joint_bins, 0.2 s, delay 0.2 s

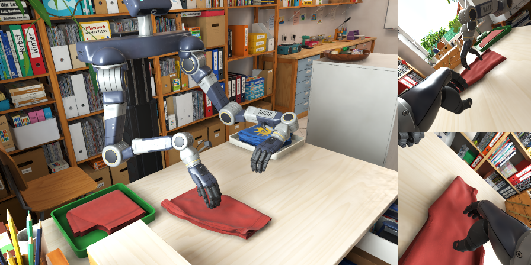R joints 39 11 -67 97 -10 -70 33, 472 -95 48, 0 0 -100, 100 -3 0, 75, tips 15 2 124, 21 92 125, 4 92 125, -13 92 121, -28 93 108. L joints 22 41 -21 50 72 -97 -95, 528 134 102, -1 -37 -93, 4 93 -37, 27, tips 15 -26 124, 21 -67 125, 4 -68 125, -13 -68 122, -27 -70 109. Torso joints 592. Base. Camera 1174 -756 717, -69 62 -38, 68 73 -5

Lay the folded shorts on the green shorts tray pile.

129 124 128 123 125 135 128 198 128 128 128 128 128 128 128 128 128 128 128 128 128 128 128 128 128 128 128 128 128 128 70 128 128 128 128 128 128 128 128 128 128 128 128 128 128 128 128 128 128 128
